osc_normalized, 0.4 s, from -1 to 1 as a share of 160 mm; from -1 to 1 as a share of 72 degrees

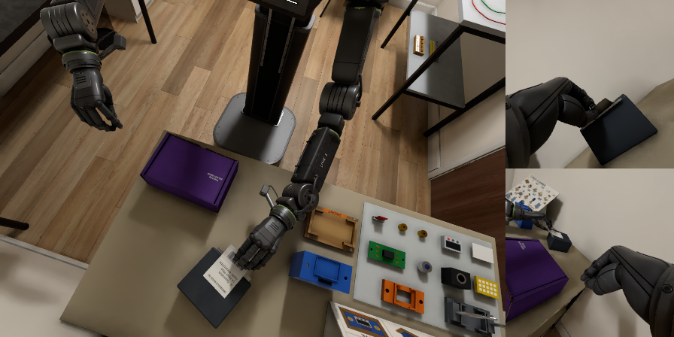R 616 -183 171, 21 36 -91, 82 45 37, 0, tips 10 39 102, 19 41 105, 3 44 106, -10 42 102, -23 44 92. L 762 186 88, 80 -29 -53, -50 18 -85, 0, tips 13 -35 103, 17 -45 105, 3 -47 105, -11 -43 102, -23 -45 92. Base. Camera 796 167 653, -40 -6 -92, -38 92 10

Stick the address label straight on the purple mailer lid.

[0.000, 0.000, 0.000, 0.000, 0.000, 0.000, 0.99, 0.000, 0.000, 0.000, 0.000, 0.000, 0.000, 0.000, 0.000, 0.000, 0.000, 0.000, 0.000, 0.000, 0.000, 0.000, 0.006, -0.005, 0.028, 0.000, 0.000, 0.000, 1.00, 0.000, -0.006, -0.002, 0.001, 0.007, -0.002, 0.000, 0.008, -0.003, 0.000, 0.000, 0.000, 0.000, 0.000, 0.000, 0.000, 0.000, 0.000]
